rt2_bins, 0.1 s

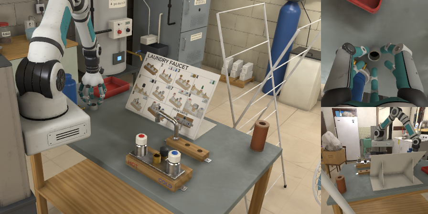R 432 394 896, 0 0 -100, -33 -94 0, 56, tips 0 -35 147, 35 -11 147, 21 29 147, -22 29 147, -35 -11 146. Base. Camera -242 -914 1609, 58 68 -45, 78 -62 6

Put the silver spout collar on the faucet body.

0 128 128 123 128 128 128 165 128 128 128 128 128 128 128 128 128 128 128 128 128 128 128 128 128 128
